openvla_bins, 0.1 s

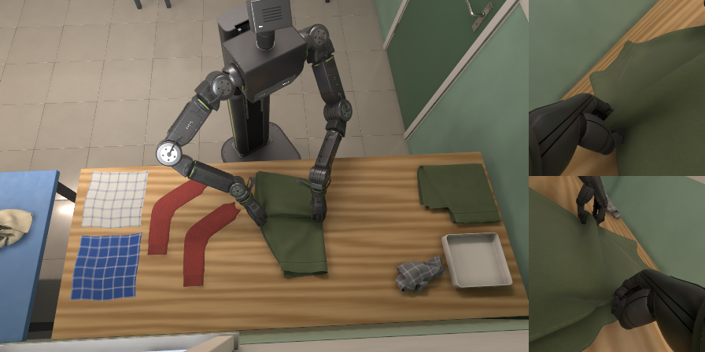R -17 172 1470, 9 45 89, 70 60 -38, 0, tips 16 48 95, 17 56 105, 3 58 104, -11 69 102, -24 71 92. L 212 161 1471, 0 43 90, -4 -90 43, 11, tips 15 -40 99, 17 -60 106, 3 -67 105, -11 -75 102, -23 -76 91. Base. Camera 2217, 0 -38 -92

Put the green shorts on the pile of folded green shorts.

128 129 128 127 128 129 88 128 119 130 128 133 128 128 131 128 128 128 128 128 126 128 128 128 128 128 128 128 96 127 136 129 128 125 128 128 128 128 128 130 128 128 130 128 128 128 128
